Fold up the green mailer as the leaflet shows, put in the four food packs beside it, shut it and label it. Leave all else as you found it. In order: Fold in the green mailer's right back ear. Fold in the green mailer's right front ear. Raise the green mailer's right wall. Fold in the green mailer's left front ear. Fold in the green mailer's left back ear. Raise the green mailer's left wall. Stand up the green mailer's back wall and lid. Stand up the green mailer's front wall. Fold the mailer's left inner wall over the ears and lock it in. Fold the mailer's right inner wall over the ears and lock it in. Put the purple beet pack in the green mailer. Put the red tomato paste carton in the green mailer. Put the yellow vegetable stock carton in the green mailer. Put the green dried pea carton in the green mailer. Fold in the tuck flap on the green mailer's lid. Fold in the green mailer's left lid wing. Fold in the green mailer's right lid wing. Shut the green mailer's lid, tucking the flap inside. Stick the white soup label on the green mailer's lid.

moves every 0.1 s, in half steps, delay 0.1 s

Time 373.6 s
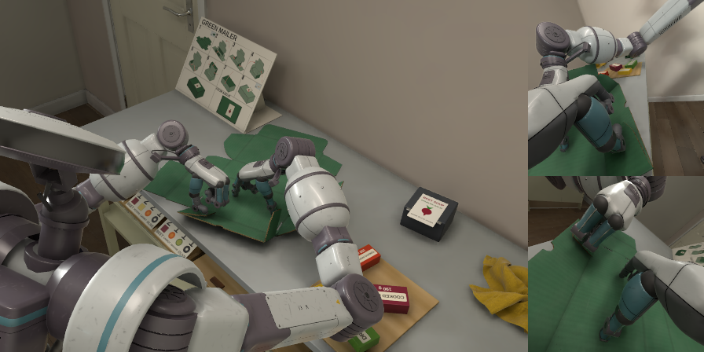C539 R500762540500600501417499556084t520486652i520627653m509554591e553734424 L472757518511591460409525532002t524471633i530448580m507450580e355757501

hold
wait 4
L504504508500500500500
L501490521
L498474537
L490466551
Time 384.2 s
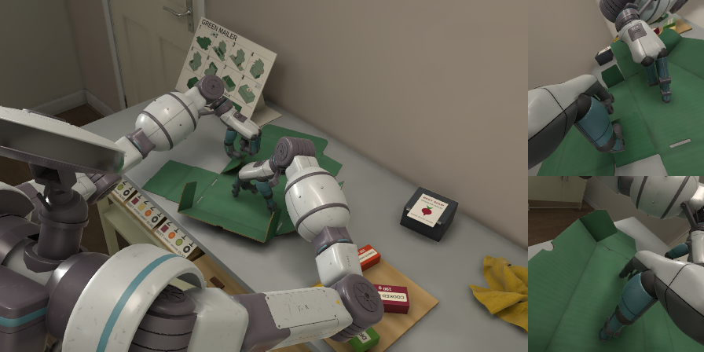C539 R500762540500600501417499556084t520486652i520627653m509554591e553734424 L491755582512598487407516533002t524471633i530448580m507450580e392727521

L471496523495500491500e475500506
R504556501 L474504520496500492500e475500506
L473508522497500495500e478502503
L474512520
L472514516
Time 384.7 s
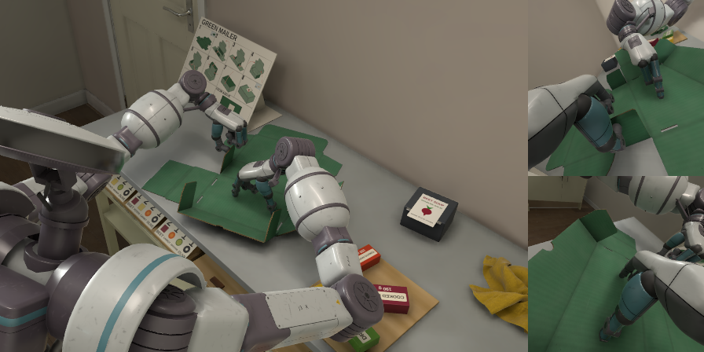C539 R500762540500600501417499556084t520486652i520627653m509554591e553734424 L483752586521596484409525533002t524471633i530448580m507450580e385727522

L463508496500498503500
L450502473501494506500
L435502456498482509500
L427504450495470509500
L432512454493460509500
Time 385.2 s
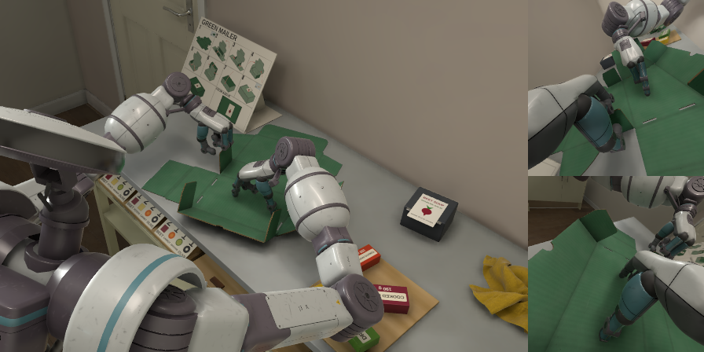C539 R500762540500600501417499556084t520486652i520627653m509554591e553734424 L470751581518597486406522527002t524471633i530448580m507450580e370735519

L443516462493454509500
L449518467491452508500
L449516467491452508500
L449516467491452508500
L451516469491450508500
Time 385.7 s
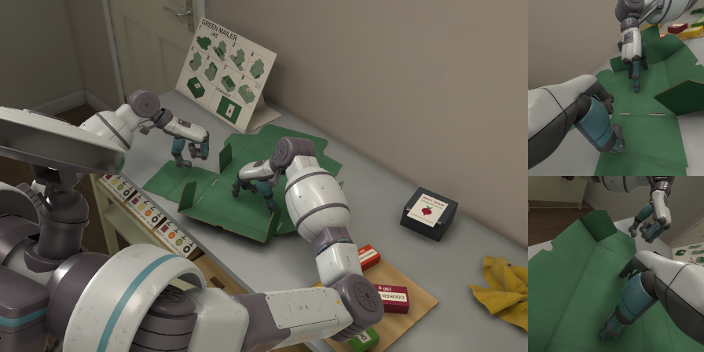C539 R500762540500600501417499556084t520486652i520627653m509554591e553734424 L453753569516598488402514485002t524471633i530448580m507450580e342746507

L450518470491450508500
L450518470491450508500
L450516470491452508500
L454516471493454509500
L472512483495472506500
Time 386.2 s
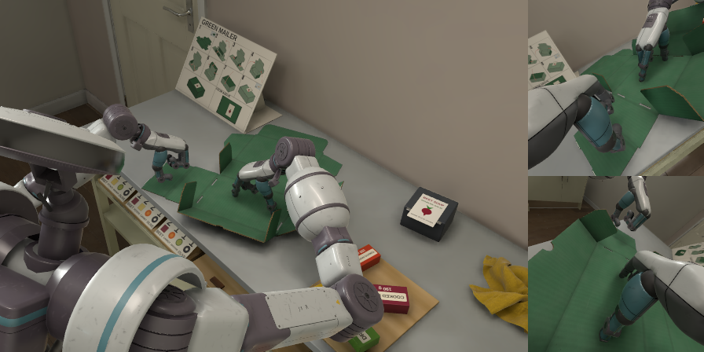C539 R500762540500600501417499556084t520486652i520627653m509554591e553734424 L439755559515598488419505441002t524471633i530448580m507450580e323750495

L493510499498490503500
L504508508
hold
L500508503496498502500
L482522493493482505500
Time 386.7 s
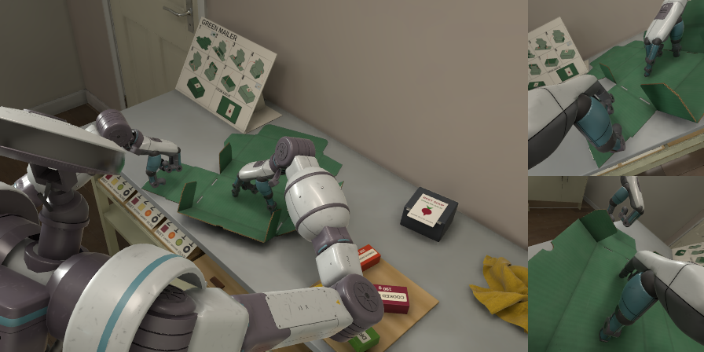C539 R500762540500600501417499556084t520486652i520627653m509554591e553734424 L435756556514598489428502431002t524471633i530448580m507450580e319751493

L467536484493466509500
L473550489494472508500
L490556500496486505500
L501542508499494502500
hold
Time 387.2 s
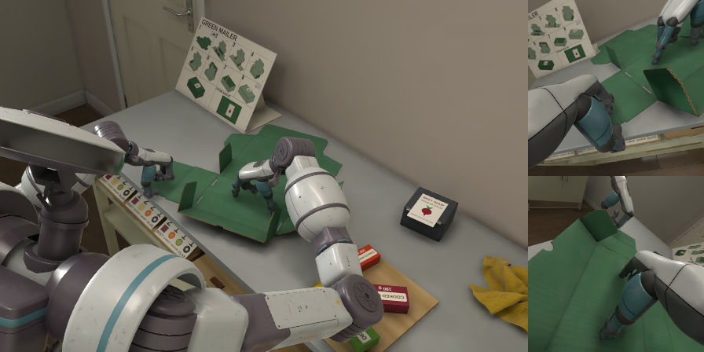C539 R500762540500600501417499556084t520486652i520627653m509554591e553734424 L429765552512598486442496419002t524471633i530448580m507450580e315753487

hold
hold
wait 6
L502510507500498500500
L501514508
L501516506
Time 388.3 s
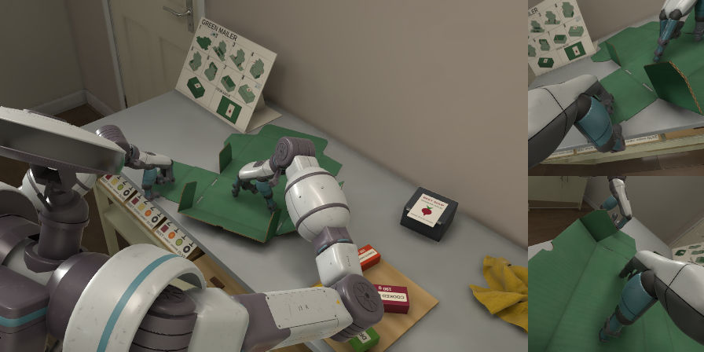C539 R500762540500600501417499556084t520486652i520627653m509554591e553734424 L429766553512598487443496418002t524471633i530448580m507450580e315754486

L502516507
L503516505
L503506505
hold
hold
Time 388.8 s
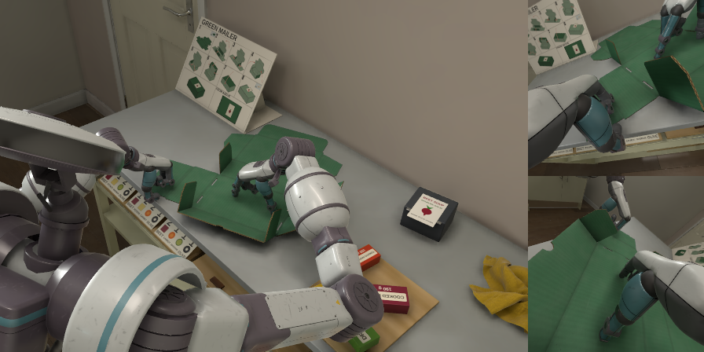C539 R500762540500600501417499556084t520486652i520627653m509554591e553734424 L429768552512598487443496418001t524471633i530448580m507450580e315755485

hold
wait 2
L507508513
L511508522
L511508524
L511508524
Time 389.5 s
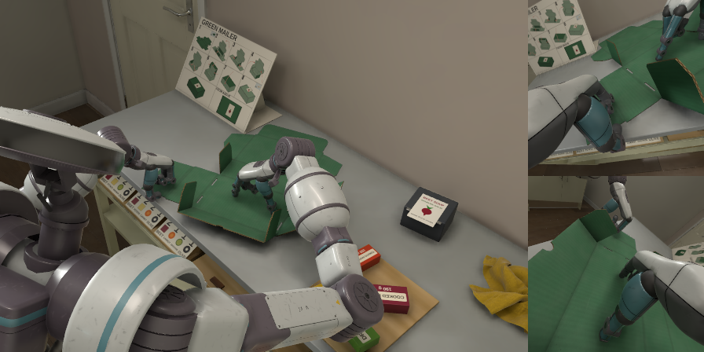C539 R500762540500600501417499556084t520486652i520627653m509554591e553734424 L430768554512598487443496418003t524472633i530448580m507450580e316755486

L511510524
L511512522
L509512520
hold
hold
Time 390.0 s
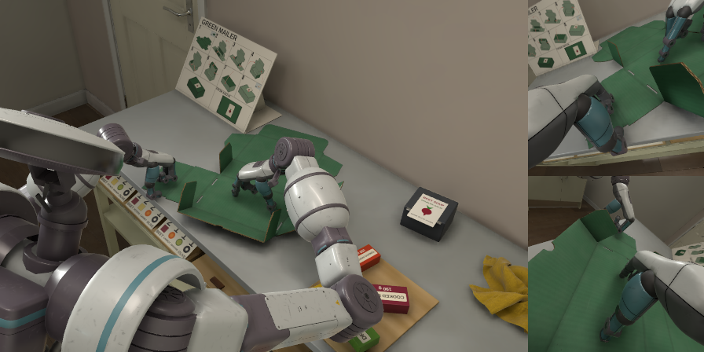C539 R500762540500600501417500556084t519486652i519627653m509554591e552734424 L430767556512598487443496418007t525476636i530448580m507450580e318754488

hold
L510498516
L513480516
L519456515505500507500
L527438508510500516500
L540426501515500522500
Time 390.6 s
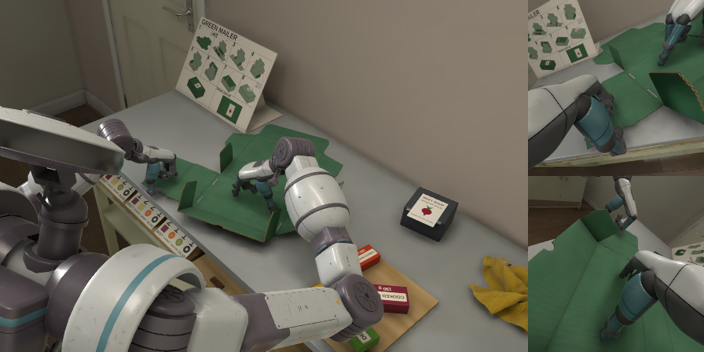C539 R500762540500600501418499557084t520486652i519627653m509554591e553734424 L431762557510599488443496418007t523477637i530448580m507450580e320753491

L549426496517502527500
L551438494517502524500
L542460498513500518500
L515494510
L485526519497502498500
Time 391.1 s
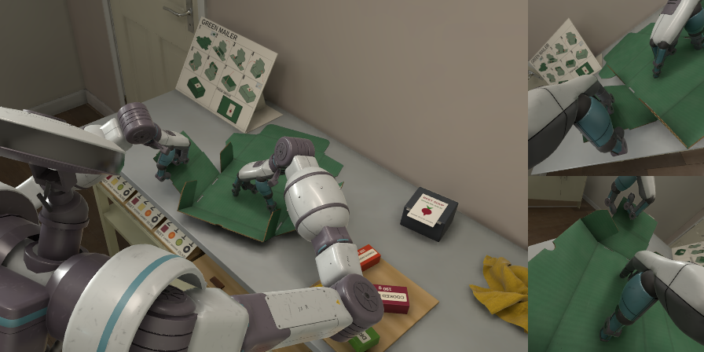C539 R500762540501600501418500557083t519487652i518628653m509554591e553734424 L440745553491600503443497418008t525477637i530448580m507450580e334746505

L462552516500508487500
L456564503506514479500
L462558490509518476500
R504556498 L471544485507518478500
L486526492506512487500
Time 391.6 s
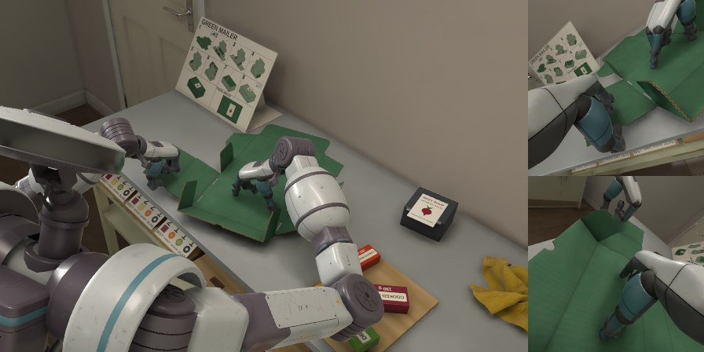C539 R500762541500600501418500557084t520486652i519627653m509554591e553734424 L432755553503600508436507423002t524471633i530448580m507450580e316749492

L497514500502504494500
L503508505
hold
L501508508
L485518519502506497500
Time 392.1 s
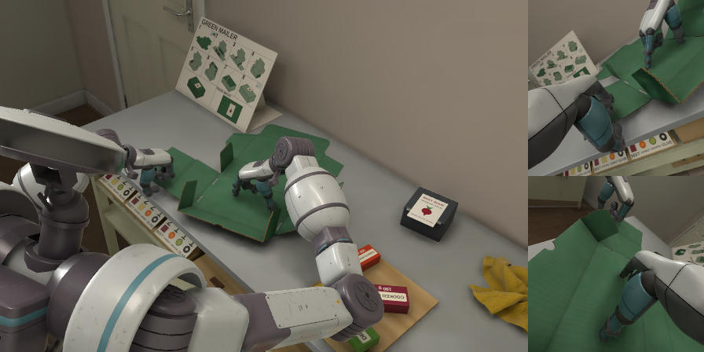C539 R500762540500600501418500557084t520487652i518628653m509554591e553734424 L430758551510599511433514427002t524471633i530448580m507450580e309749486

L469530532505514494500
L458538543506518489500
L460538553507518488500
L485528557506512492500
L515508555502506497500
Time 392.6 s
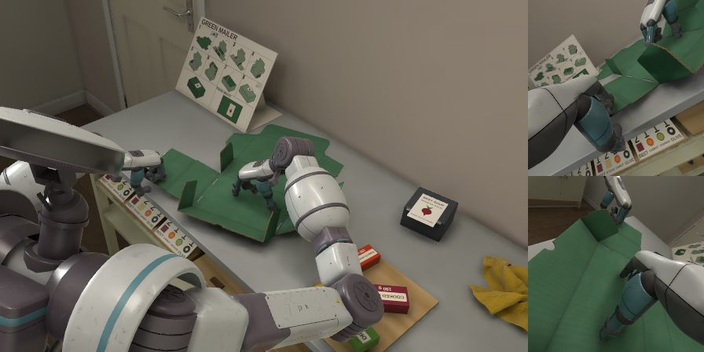C539 R500762540500600501418500557084t520487652i518628653m509554591e553734424 L422764559517597514426522437002t524471633i530448580m507450580e298744481

L528468535500514500500
L531430512499524502500
L539404493500528500500
L553398481498528499500
L571404472497528500500
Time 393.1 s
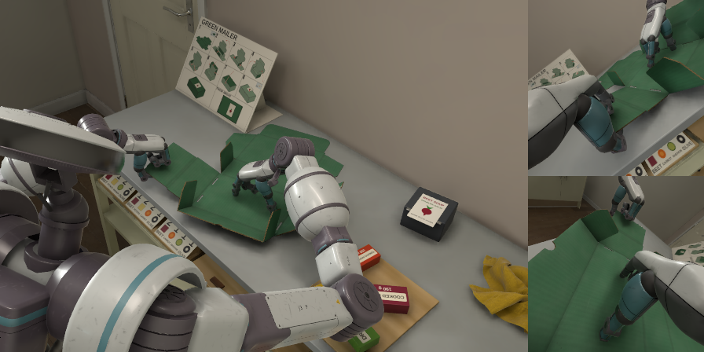C539 R500762540501600501418500557084t520487652i518628653m509554591e553734424 L428751564521597513417524450003t526472634i530448580m507450580e302739490

L586418463497528500500
L596432456499528502500
L604446453499526502500m500501501
L608464451497524500500
L607482450496524499500
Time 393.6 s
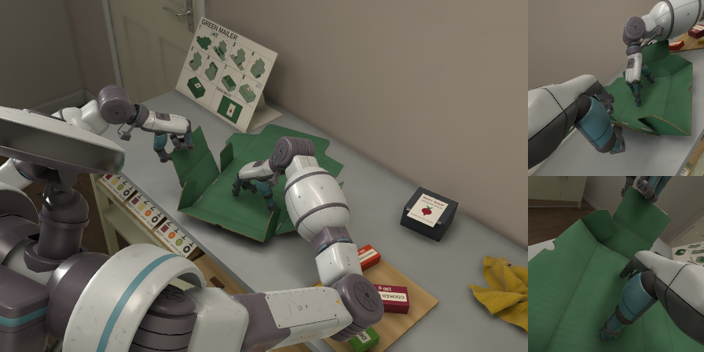C539 R500762540500600501418500557084t520486652i518628653m509554591e553734424 L450730552523597508407524472003t523472634i530448580m508450580e322736506

L589500459498520499500
L565508473500514500500
L534510489498508499500
L509508502498502499500
L482504519498496499500m500499500
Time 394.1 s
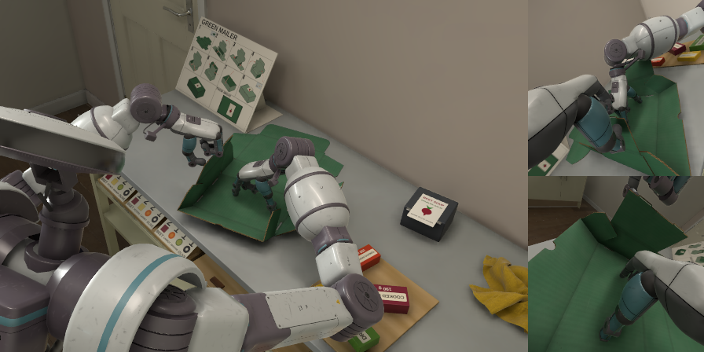C539 R500762540500600501418500557084t520487652i518628653m509554591e553733424 L470727542524597503404524487002t524471633i530448580m508451581e340738512

L459502532499490502500
L433508546499484502500
L415516555498478499500
L407530559498478499500
L411540557499480502500
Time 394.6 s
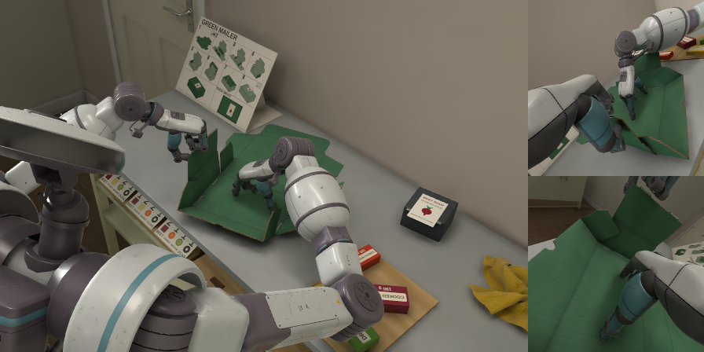C539 R500762540500600501418500557084t520487652i518628653m509554591e553734424 L456728549524597505406524476002t524471633i530448580m508450581e327736508

L424536554499486502500
L439524554499496502500
L472504557498512506500
L507486562495526509500
L543482562491536511500
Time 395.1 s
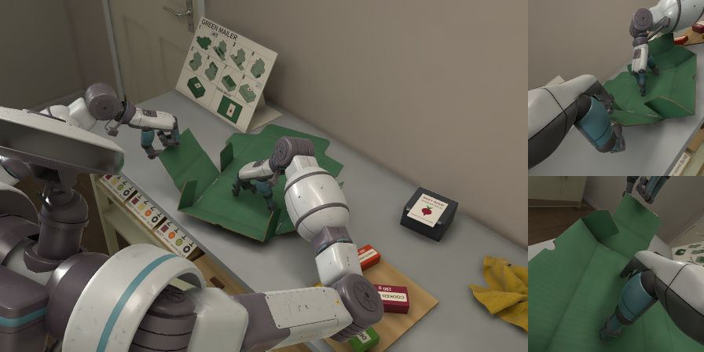C539 R500762540501600501418500557084t519486652i518627653m509554591e553734424 L437733562522597506407523470002t524471633i530448580m508450581e313733503

L564488561490542513500
L577494561493544512500
L583498563494542511500
L585506563498532506500
L587512561503524500500
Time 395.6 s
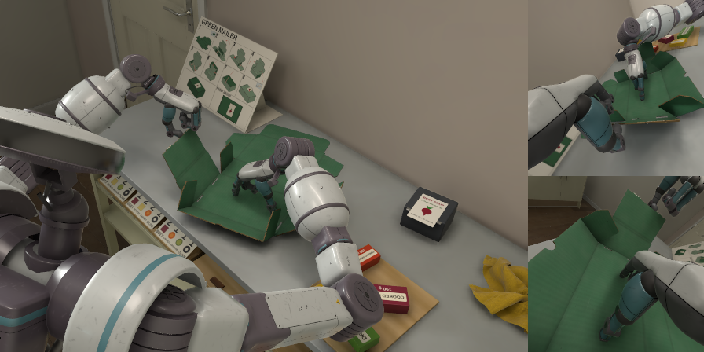C539 R500762540501600501418500557084t520486652i518628653m509554591e553734424 L451728577513599492401513505002t524471633i530448580m508450581e343725521

L585520557507516495500
L585524557509512492500
L585526560509510492500
L583528559509508492500
L577540554509508492500
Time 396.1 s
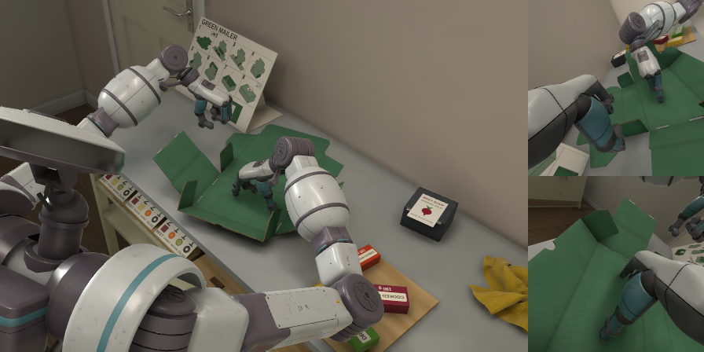C539 R500762540500600501418500557084t520486652i518628653m509554591e553734424 L473731591516598494404517523002t524471633i530448580m508450581e372718527

L567556548508506493500
L544572535507504495500
L521584519
L506582512
L504568508e496522492
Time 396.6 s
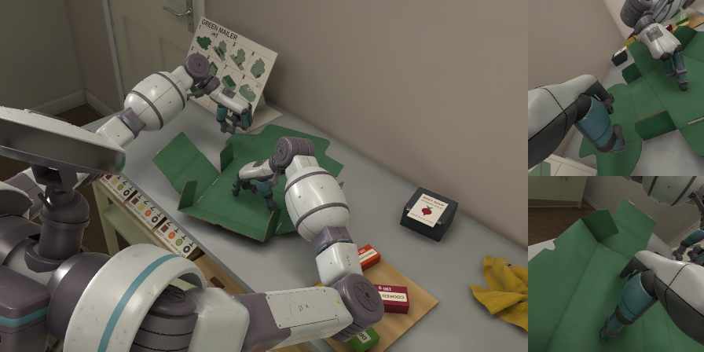C539 R500762540501600501418500557084t520487652i518628653m509554591e553733424 L487745600521598497407521530002t524471633i530448580m508450581e389715526

L503544505
hold
hold
hold
hold
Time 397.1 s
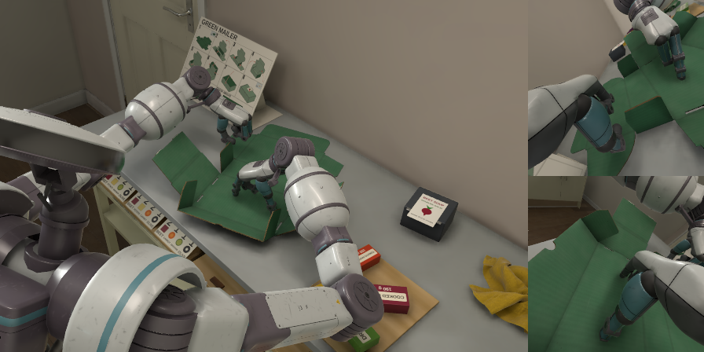C539 R500762540500600501418500557084t520487652i518628653m509554591e553734424 L487753600521598498407521530002t524471633i530448580m508450581e389718525

hold
L504510508
hold
hold
L503508505
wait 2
L526512500500502500500t498496500i501489539m501498511
L545516492t498500500i497470553
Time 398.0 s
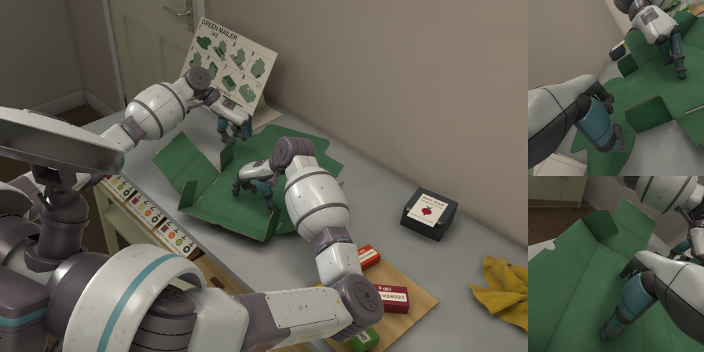C539 R500762540500600501418500557084t520486652i518628653m509554591e553734424 L487753601521598498407521529002t524471633i530448580m508450581e389718525

L542526482499502502500t499504500i497466543m501498508
L521530481499502502500i496475515m500497504
L503516480i496486505
L494494482498500499500t502501500
L491478483500500497500
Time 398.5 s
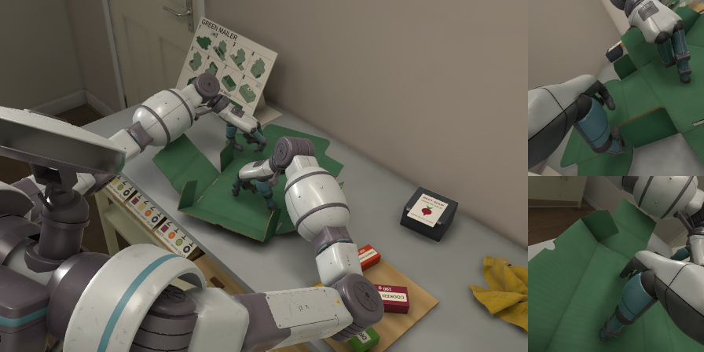C539 R500762540500600501418500557084t520487652i518628653m509554591e553734424 L494757595521598498407521531023t523473633i527414633m508446593e391721523

L491476480
L489474476497500498500
L487472472495498496500t504501500
L482476468494496498500t505501500e451518497
L482480462493492499500
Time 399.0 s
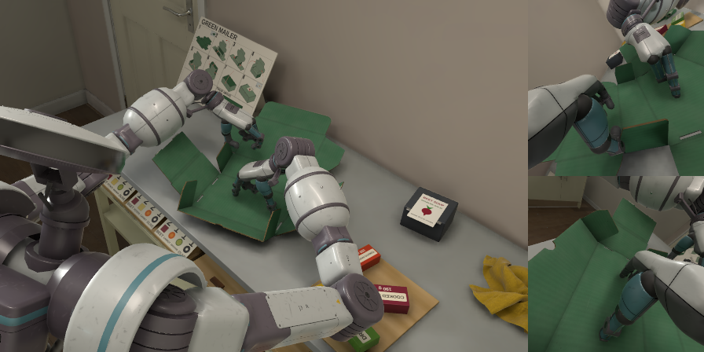C539 R500762541500600501418500557084t520486652i519628653m509554591e553733424 L490748588524597498408523531026t521474633i525410635m508446593e382726523

L478486457490488500500t506501500
L476496453488486498500t506501500
L473506448487484497500t507501501
L471516446484482498500t506501501
L473526450485482496500
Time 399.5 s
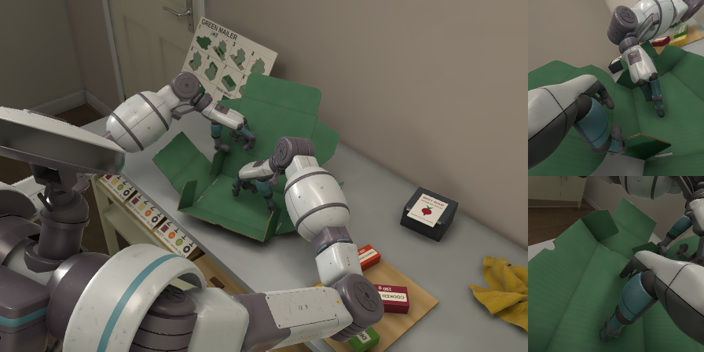C539 R500762540500600501418500557084t520486652i519628653m509554591e553734424 L484742575525597494406526521026t524474633i525410635m508446593e368733520

L477530458485486496500t503501500
L486528479490490497500t502502500
hold
L504520508
L504520508t500502501m500500499
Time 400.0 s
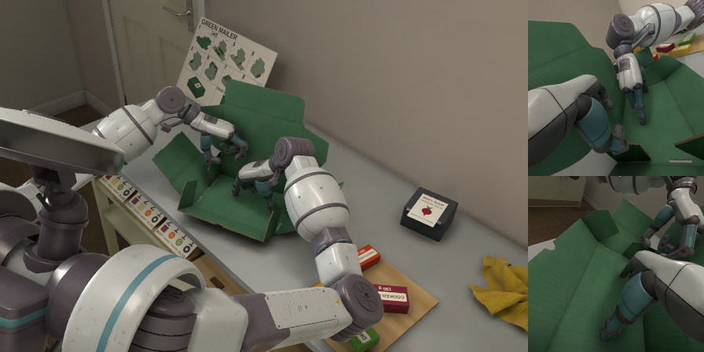C539 R500762540501600501418500557084t519487652i518628653m509554591e553734424 L479744565528596490405529509026t527474633i525410635m508446593e357740515

Lt499502502
L504528508t498502502
L507536508t498501501
L507540508t497501501
L508542509m501500500
